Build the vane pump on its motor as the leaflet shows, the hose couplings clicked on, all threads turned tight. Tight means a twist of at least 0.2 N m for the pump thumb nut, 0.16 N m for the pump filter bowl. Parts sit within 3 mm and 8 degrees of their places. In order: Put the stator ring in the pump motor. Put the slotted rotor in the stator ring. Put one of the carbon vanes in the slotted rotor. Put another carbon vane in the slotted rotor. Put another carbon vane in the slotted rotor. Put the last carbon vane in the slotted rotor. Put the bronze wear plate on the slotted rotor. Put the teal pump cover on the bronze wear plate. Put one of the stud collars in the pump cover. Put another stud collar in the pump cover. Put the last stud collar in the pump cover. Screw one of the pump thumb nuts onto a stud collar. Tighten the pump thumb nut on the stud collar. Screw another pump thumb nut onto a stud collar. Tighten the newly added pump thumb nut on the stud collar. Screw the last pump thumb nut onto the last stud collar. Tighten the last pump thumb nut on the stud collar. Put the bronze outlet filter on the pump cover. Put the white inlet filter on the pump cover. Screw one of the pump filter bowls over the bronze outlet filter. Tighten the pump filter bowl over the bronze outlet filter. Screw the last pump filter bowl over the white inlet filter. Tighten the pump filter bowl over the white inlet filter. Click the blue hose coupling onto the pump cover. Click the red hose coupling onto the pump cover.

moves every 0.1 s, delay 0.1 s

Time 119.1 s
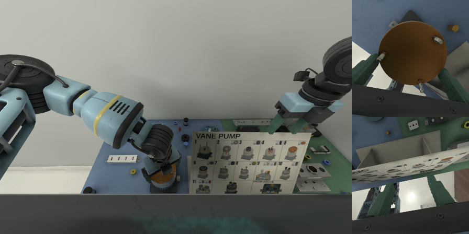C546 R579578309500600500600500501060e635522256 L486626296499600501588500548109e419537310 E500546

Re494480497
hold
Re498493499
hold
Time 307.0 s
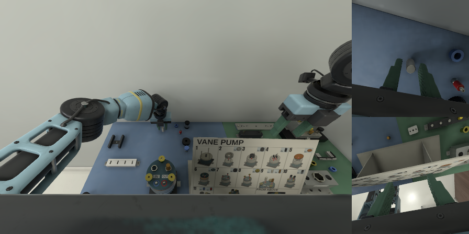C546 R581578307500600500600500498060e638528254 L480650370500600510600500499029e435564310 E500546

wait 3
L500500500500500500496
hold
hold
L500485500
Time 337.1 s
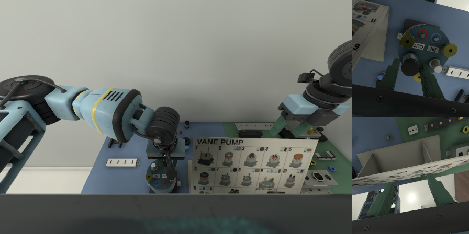C546 R581578307500600500600500498060e637528255 L491613298500600501400500505037e415547310 E500546

hold
hold
hold
L499500500500504500500
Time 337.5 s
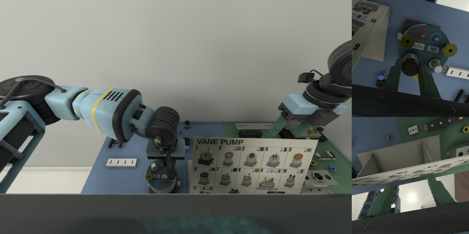C546 R581578307500600500600500498060e637528255 L491613298500600501400500505029e415547310 E500546

L500500500500524500500e501495501
L500500500500544500500
L500500500500553500500
L499500500500555500500
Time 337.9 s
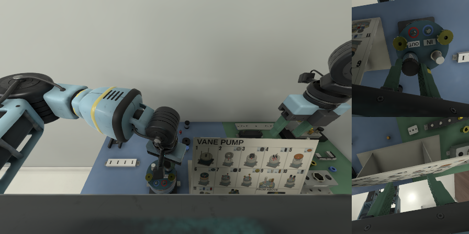C546 R581578307500600500600500498060e637528254 L491613298500600501417499556029e416546310 E500546

L499500500500555500500e501494500
L499500500500555500500
L499500500500555500500
L499500500500556500500
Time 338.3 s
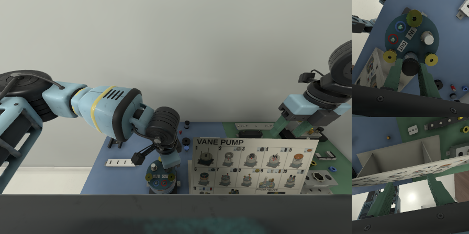C546 R581578307500600500600500498060e637528254 L491613298499600500476499597029e416544310 E500546

L499500500500556500500e501495500
L499500500500555500500
L499500500500555500500
L499500500500555500500
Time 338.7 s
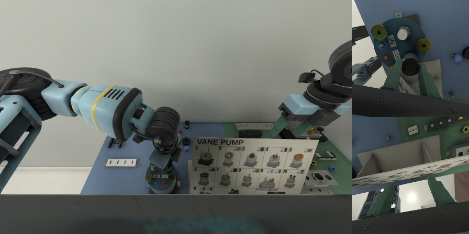C546 R581578307500600500600500498060e637528254 L491613298499600500565500576029e416543310 E500546

L500500500500555500500e501495499
L500500500500555500500
L500500501500556500500
L500500501500556500500
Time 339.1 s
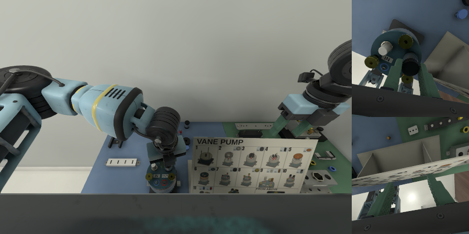C546 R581578307500600500600500498060e637528255 L491614299499600500600501503029e417542310 E500546

L500500501500555499500e500496501
L500500500500555499500
L500500500500555500500
L500500500500555500500
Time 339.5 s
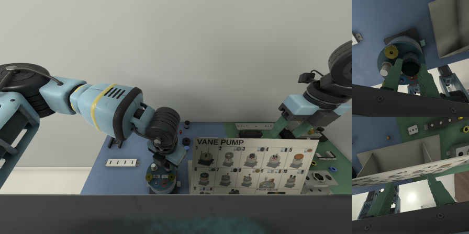C546 R581578307500600500600500498060e638528254 L491613298499600501570501428029e417540310 E500546

L500500500500555499500e500497499
L500500500500552500510
L500500500500533500509
hold
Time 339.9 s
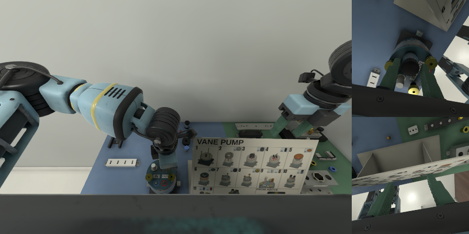C546 R581578307500600500600500498060e637528255 L491613298499600501507501400038e417540310 E500546

hold
hold
L500500500500500500500
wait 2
L500500500500479500500
L500500500500457500500
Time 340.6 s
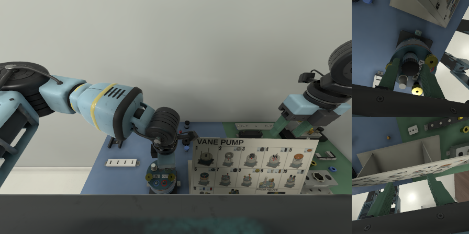C546 R581578307500600500600500498060e637528254 L491613298499600501506501400038e417540310 E500546

L500500500500450500500
L500500500500450500500e500500500
L500500500500450500500
L500500500500449500500
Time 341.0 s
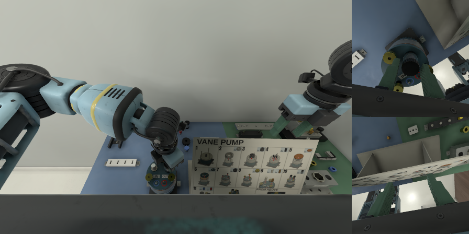C546 R581578307500600500600500498060e638528254 L491613298499600501575501434038e417541310 E500546

L500500500500449500500
L500500500500450500500
L500500500500450500500e500500500
L500500500500449500500
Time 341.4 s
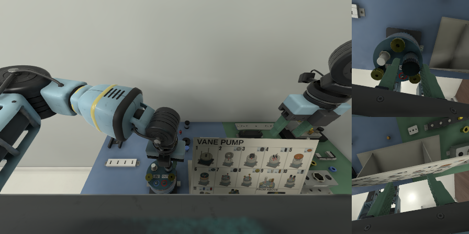C546 R581578307500600500600500498060e638528254 L491613298499600501600501505038e416542310 E500546

L500500500500449500500
L500500500500450500500
L500500500500450500500
L500500500500450500500
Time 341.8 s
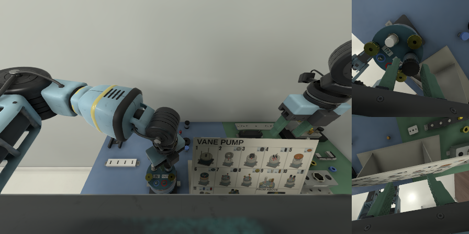C546 R581578307500600500600500498060e637528254 L491613298499600501575500566038e416543310 E500546

L500500500500449500500e499500500
L500500500500449500500
L500500500500450500500
L500500500500450500500
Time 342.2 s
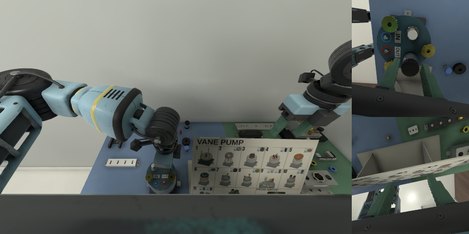C546 R581578307500600500600500498060e637528255 L491613298499600500499500600038e416544310 E500546

L500500500500449500500
L500500500500449500500
L500500500500450500500e500501500
L500500500500454500500
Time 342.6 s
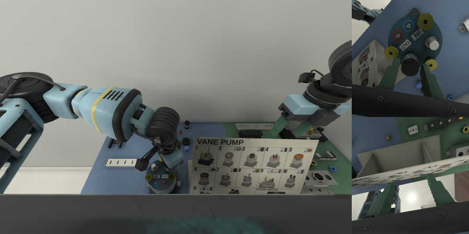C546 R581578307500600500600500498060e637528254 L491613298500600500430499571038e415545310 E500546

L500500500500471500500
L500500500500489500500
hold
L500500500500501500486
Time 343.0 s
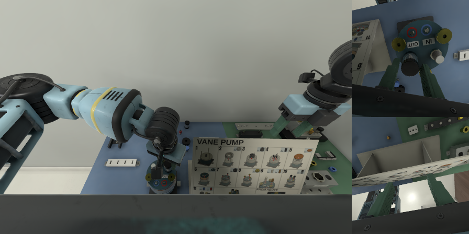C546 R581578307500600500600500498060e637528254 L491613298500600501409499542038e415546310 E500546

hold
hold
hold
L500500500500503500494
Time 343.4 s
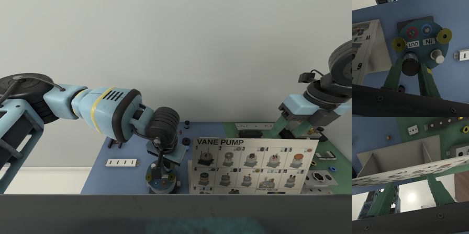C546 R581578307500600500600500498060e637528254 L491613298500600501410500543029e415546310 E500546

L500501500500521500500
L500501500500541500500
L500501500500549500500e501495500
L500501500501551500500
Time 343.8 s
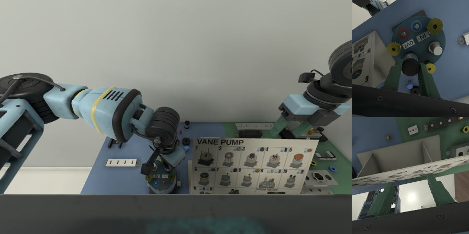C546 R581578307500600500600500498060e638528255 L491613298500600500442499581029e416545310 E500546

L500501500501551500500
L500501500500551500500
L500501500500551500500
L500501500501551500500e501495500
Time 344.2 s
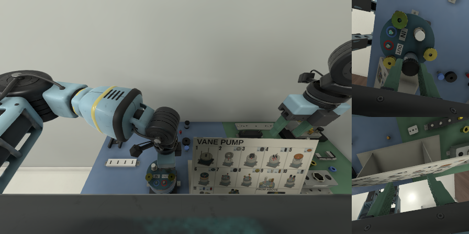C546 R581578307500600500600500498060e637528255 L491613298499600500515500599029e416544310 E500546

L500501500500551500500
L500500500500551500500
L500500500501552500500
L500500500500552500500e501496500
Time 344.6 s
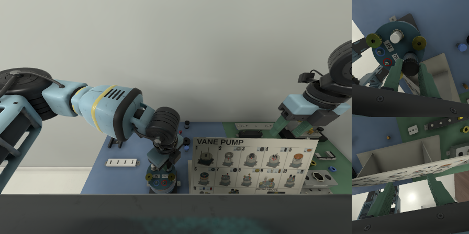C546 R581578307500600500600500498060e637528255 L491613298499600501580500560029e416543310 E500546

L500500500500551500500
L500500500500549500500
L500500500500538499500
L500500500500526499500
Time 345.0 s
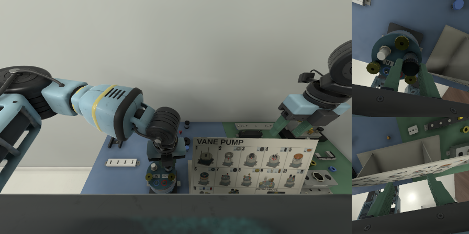C546 R581578307500600500600500498060e637528255 L491614298499600501600501496029e416542310 E500546

L500500500500521500500e500496500
L500500500500519500500
L500500500500513499500
hold
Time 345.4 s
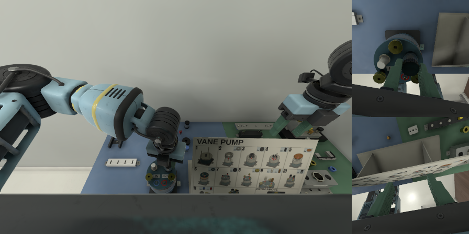C546 R581578307500600500600500498060e637528255 L491614298499600501596501472029e416541310 E500546

hold
L500500500500502500510
L500500500500502500509
hold
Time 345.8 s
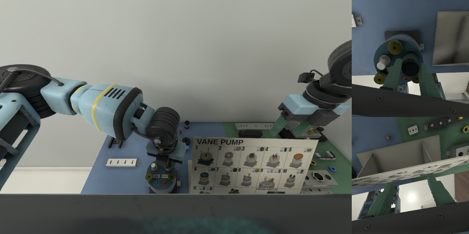C546 R581578307500600500600500498060e637528255 L491614298499600501596501470038e417541310 E500546

hold
R499501502500500500486 L500498500
R495505514501499500500 L499486500
R489511527502499500500 L497472500500499500500
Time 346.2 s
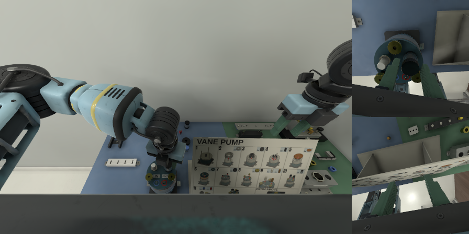C546 R580579310500600501600500499046e636527257 L491611298500600501595501470038e416540310 E500546

R483516536503499500500 L487464502500497500500
R479518541504498500500 L476463504500496500522
R476519542504498500500e477493536 L466467504500495500500
R474520540504498500500e475495535 L459474505500495500500e458485480
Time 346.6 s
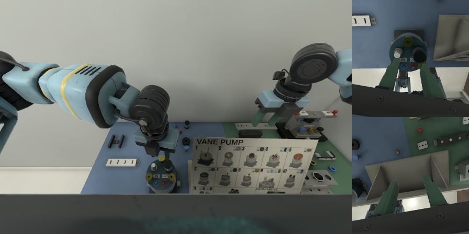C546 R571586326500600505600500501046e628524271 L482596300500600501597501475052e405531305 E500546

R473520539505498500500e473500534 L455479505499495500500e455489475
R471519539505498500500e472502533 L454481506499495500500
R470521538505498500500e470505532 L454485506500495501500
R469522536505498501500e469508530 L453487506500495501500
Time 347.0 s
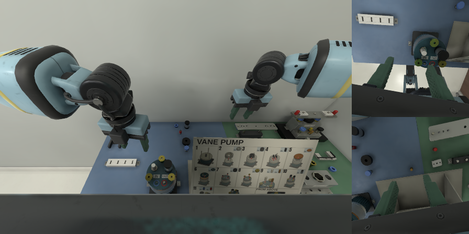C546 R559596343500599511600500504046e616525287 L462587302499600501599501483060e385528293 E500546

R468520536505498501500 L453487506500495500500
R467522534504498500500 L452489506500495500500
R466523532504498500500 L452489506500495501500
R466523531505498501500 L452489507500495501500
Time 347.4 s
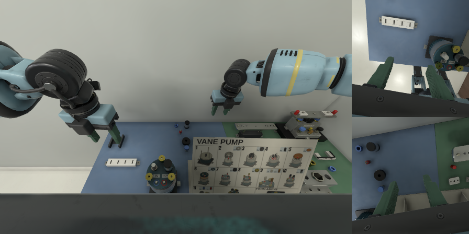C546 R545605359499599517600500507046e601531299 L441582306499600501600501490060e369531277 E500546

R466524530505498501500e463515520 L453490507500495501500
R465525528504498500500 L454491506500495500500
R464527526504498500500 L458492505500496500500
R464530523505498501500 L466494504500497501500
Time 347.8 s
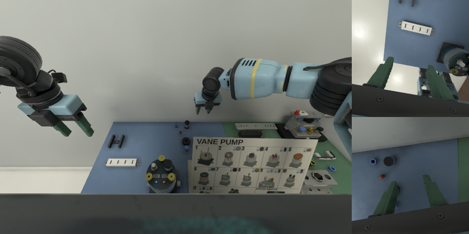C546 R529617371498597522599500510046e583539308 L421578309500600500600500498060e359535263 E500546

R467533521505498501500 L481496502500498501500
R471535517504498501500
R481536511504498500500e474524503
R491533506503499500500e484519501 Le500496500
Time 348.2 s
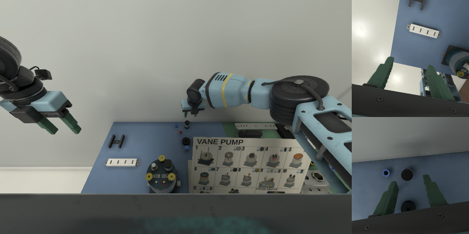C546 R517632378496596528599500513046e569551310 L416577309499600500600501499060e358536260 E500546

R497519502
R499505500
hold
hold
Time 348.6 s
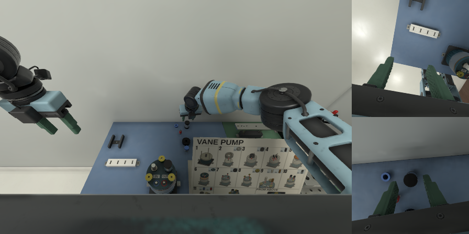C546 R516636378496596529599500513046e567554310 L416577309499600500600501499060e358535259 E500546

hold
hold
R499505501
R499511501
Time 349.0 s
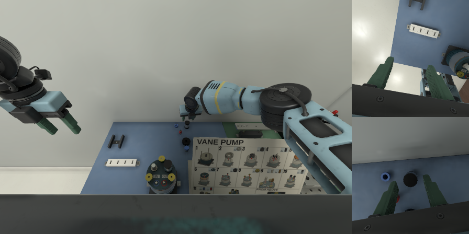C546 R516637378496596529599500513046e567554310 L416577309499600500600501499060e358535259 E500546

R499517500
R499519500
R499514500
R500507500
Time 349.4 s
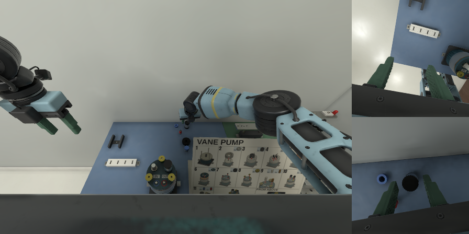C546 R516644378496596529599500513046e564560309 L416577309499600500600501499060e358535259 E500546

R501502500
hold
hold
R500500500500500500480
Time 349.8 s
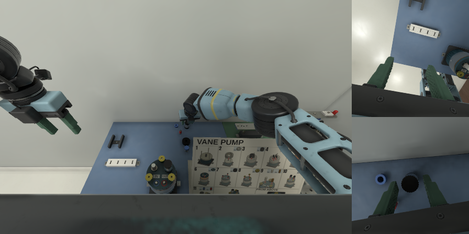C546 R516645378496596529599500513046e564560310 L416577309499600500600501499060e358535259 E500546

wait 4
R500500500500500500496
hold
hold
R498484499500498500500
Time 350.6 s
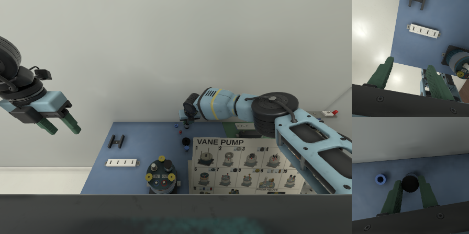C546 R516645378496596529599500513029e564560310 L416577309499600500600501499060e358535259 E500546

R495467497500495500500e510476502
R487459489500490500500e511469502
R479462479500486500500e510471501
R473465471500485500500e508474500
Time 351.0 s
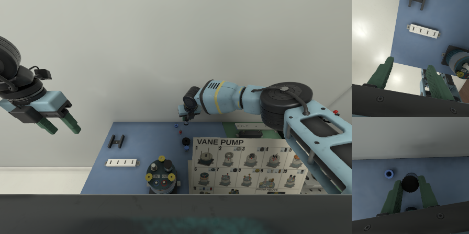C546 R512631375493595529597500524029e569549310 L416577309499600500600501499060e358535259 E500546

R471467467499484500500e505476499
R471472464499484500500e502478499
R471475462500484500500e500480499
R472477459500485500500e500482498
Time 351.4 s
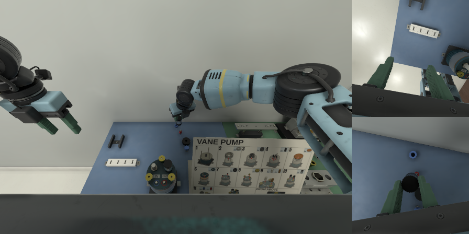C546 R499618360486595526588500547029e570538310 L416577309499600500600501499060e358535259 E500546

R474477458499485500500e499483498
R476478456499484500500e498483498
R478480455500484500500e498484498
R480481453500484501500e497485497
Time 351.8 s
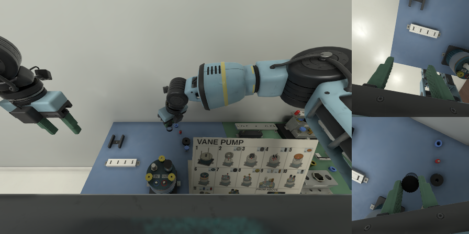C546 R488608341481596522575499566029e569531309 L416577309499600500600501499060e358535259 E500546

R482482452499484501500e496486497
R484483451499485500500e495487497
R486486450499485500500e493489498
R489488449500484500500e493488497
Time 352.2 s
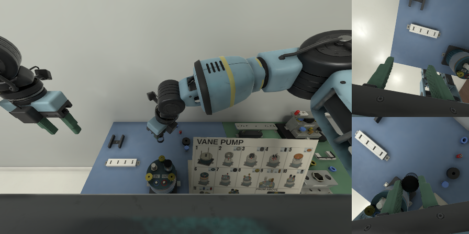C546 R481601323476595518559500580029e568526308 L416577309499600500600501499060e358535259 E500546

R492493450500484500500e492492498
R495504461500488500500
R498515475499492500500
R499513489
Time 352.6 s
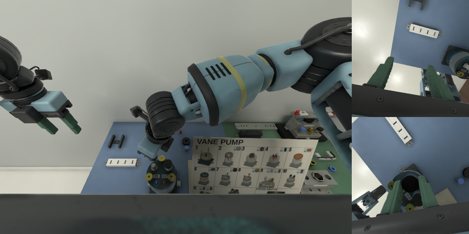C546 R477600301473596512539500592029e564524308 L416577309499600500600501499060e358535260 E500546

L500500501
hold
R500500500
hold
